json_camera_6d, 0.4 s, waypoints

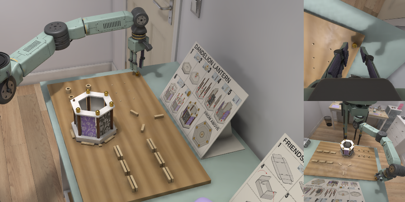R -68 -166 1919, -6 82 57, 75 -34 56, 34. Base. Camera 1054, 5 -81 -58
{"arm": {"position": [-0.068, -0.166, 1.919], "rotation": [-0.657, -0.463, 0.595, 0.751, -0.343, 0.564], "gripper": 0.034}, "base": [0.000, 0.000, 0.000]}

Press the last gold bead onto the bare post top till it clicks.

{"arm": {"position": [-0.068, -0.163, 1.921], "rotation": [-0.657, -0.464, 0.594, 0.752, -0.351, 0.558], "gripper": 0.034}, "base": [0.000, 0.000, 0.000]}
